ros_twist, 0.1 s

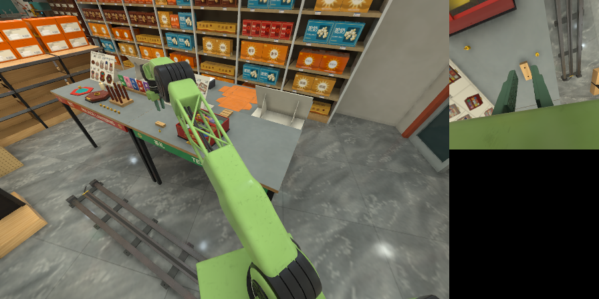R 1089 304 173, 0 0 -100, -63 78 0, 26. Base. Head -16 43. Camera 20 172 745, 70 -20 -69, -28 -96 0

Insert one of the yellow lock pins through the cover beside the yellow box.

twist: {linear: {x: 0.000, y: 0.000, z: 0.000}, angular: {x: 0.00, y: 0.00, z: 0.00}}
gripper: {position: 0.026}
cmd_vel: {linear: {x: 0.104, y: 0.094}, angular: {z: 0.13}}
head: {pan: 0.00, tilt: 0.00}
